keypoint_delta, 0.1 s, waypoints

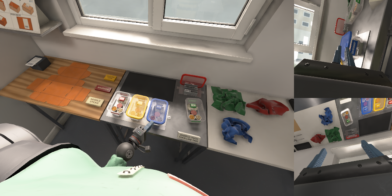R 403 115 495, 0 100 0, -97 0 26, 110. L 24 669 313, 64 10 76, -3 99 -11, 12. Head 15 53. Camera 1574, 0 80 60, 100 0 0

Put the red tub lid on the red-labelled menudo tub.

R499500500501500500501500500 L499495500502498500502498499
